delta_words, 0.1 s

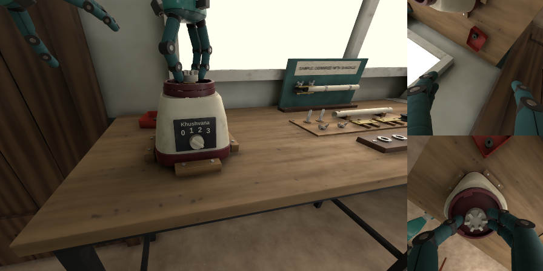R -31 30 346, 0 100 0, 55 -1 83, 41, tips 0 -30 145, 12 28 147, -12 29 147. L -257 -30 384, 16 67 73, -82 50 -29, 126, tips 0 75 145, 12 -74 147, -12 -74 146. Base. Head 4 27. Camera 206, 0 45 89, 100 0 0

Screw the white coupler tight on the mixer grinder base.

R right 0 ccw 26 open 1t500500500i500500500m500500500 L right 0t500499500i500500500m500500500 B500500500 E501499
